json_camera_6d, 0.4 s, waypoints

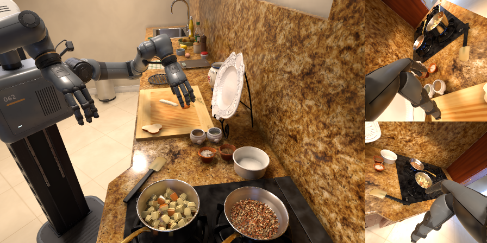R -298 -35 695, 4 84 54, 78 32 -54, 96, tips 17 -13 122, 29 106 124, 6 107 125, -18 107 121. L -13 -100 980, 23 77 60, -39 -49 78, 96, tips 17 10 123, 29 -104 124, 6 -104 125, -18 -104 121. Camera 640, -4 -84 -54
{"right": {"position": [-0.298, -0.035, 0.695], "rotation": [0.629, -0.439, 0.641, 0.776, 0.318, -0.544], "gripper": 0.096, "thumb": [0.017, -0.013, 0.122], "index": [0.029, 0.106, 0.124], "middle": [0.006, 0.107, 0.125], "ring": [-0.018, 0.107, 0.121]}, "left": {"position": [-0.013, -0.100, 0.980], "rotation": [-0.890, 0.415, -0.191, -0.395, -0.488, 0.778], "gripper": 0.096, "thumb": [0.017, 0.010, 0.123], "index": [0.029, -0.104, 0.124], "middle": [0.006, -0.104, 0.125], "ring": [-0.018, -0.104, 0.121]}}

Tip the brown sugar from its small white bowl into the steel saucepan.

{"right": {"position": [-0.298, -0.035, 0.695], "rotation": [0.629, -0.440, 0.641, 0.776, 0.318, -0.544], "gripper": 0.096, "thumb": [0.017, -0.013, 0.122], "index": [0.029, 0.106, 0.124], "middle": [0.006, 0.107, 0.125], "ring": [-0.018, 0.107, 0.121]}, "left": {"position": [0.003, -0.083, 0.978], "rotation": [-0.927, 0.367, 0.078, -0.141, -0.535, 0.833], "gripper": 0.093, "thumb": [0.017, 0.008, 0.124], "index": [0.029, -0.102, 0.124], "middle": [0.006, -0.101, 0.124], "ring": [-0.018, -0.103, 0.121]}}
